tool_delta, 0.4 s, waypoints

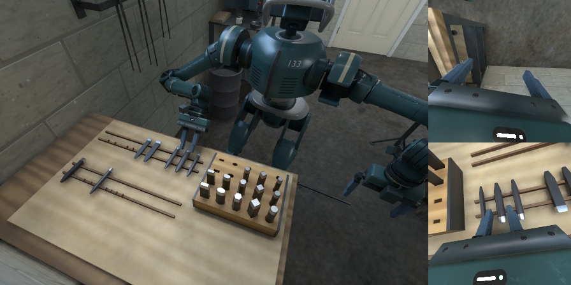R -92 604 522, -26 71 -66, -93 0 36, 30. L 446 550 279, 0 100 0, 85 0 -53, 110. Base. Camera 664, 1 74 67, 100 -1 0

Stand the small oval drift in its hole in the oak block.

R480500521500500500500 L500500500 B500500500
